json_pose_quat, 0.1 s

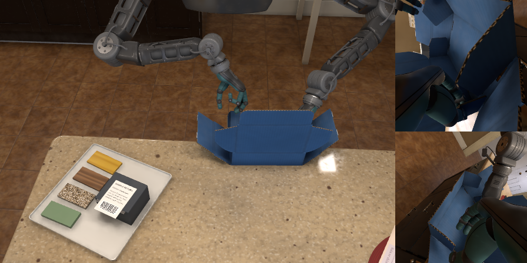R 387 25 118, 42 -19 -89, 5 98 -18, 42, tips 15 18 124, 24 75 126, 6 75 126, -10 40 66. L 491 274 55, 71 25 -66, -20 97 16, 0, tips 12 -38 124, 22 -51 124, 8 -51 125, -10 -43 56. Base. Camera 1453 26 1150, -67 -7 -74, -8 100 -2
{"right": {"position": [0.387, 0.025, 0.118], "rotation": [0.216, 0.004, 0.972, -0.095], "gripper": 0.042, "thumb": [0.015, 0.018, 0.124], "index": [0.024, 0.075, 0.126], "middle": [0.006, 0.075, 0.126], "ring": [-0.010, 0.040, 0.066]}, "left": {"position": [0.491, 0.274, 0.055], "rotation": [0.397, -0.059, 0.909, 0.112], "gripper": 0.000, "thumb": [0.012, -0.038, 0.124], "index": [0.022, -0.051, 0.124], "middle": [0.008, -0.051, 0.125], "ring": [-0.010, -0.043, 0.056]}, "base": [0.000, 0.000, 0.000]}

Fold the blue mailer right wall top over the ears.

{"right": {"position": [0.387, 0.025, 0.110], "gripper": 0.035, "thumb": [0.015, 0.023, 0.124], "index": [0.024, 0.070, 0.126], "middle": [0.006, 0.069, 0.126], "ring": [-0.010, 0.040, 0.067]}, "left": {"position": [0.489, 0.278, 0.047], "rotation": [0.389, -0.061, 0.912, 0.118], "thumb": [0.019, -0.070, 0.108], "index": [0.021, -0.041, 0.119], "middle": [0.005, -0.033, 0.114]}}
